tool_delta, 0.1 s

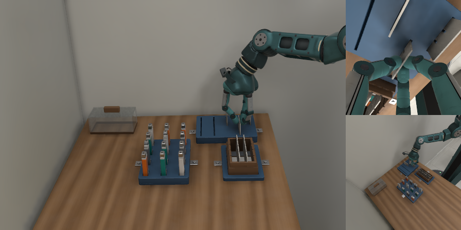R 165 628 1240, 0 100 0, 100 0 -5, 3, tips 0 -11 153, 7 4 153, -9 5 152. Base. Camera 686, -2 44 90, 100 6 0

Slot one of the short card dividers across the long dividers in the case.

R500500490500500500497t500513494i487492491m513492492 B500500500
